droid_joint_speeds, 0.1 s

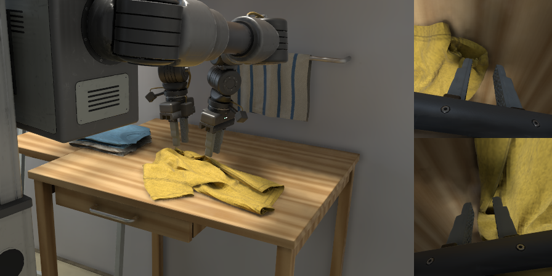R joints 83 3 -100 65 -71 2 60, 574 -22 48, -1 14 -99, -100 -6 0, 28. L joints 93 11 -121 78 -53 11 73, 583 104 48, 1 -13 -99, 100 6 0, 31. Torso joints 711. Base. Camera -528 -834 524, 76 57 -31, 61 -79 3

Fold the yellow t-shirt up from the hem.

[-0.09, -0.09, -0.05, -0.17, 0.08, -0.02, -0.07, 0.75, -0.12, -0.04, -0.02, -0.11, 0.05, -0.04, -0.05, 0.72, 0.000, 0.000, 0.000, 0.00]
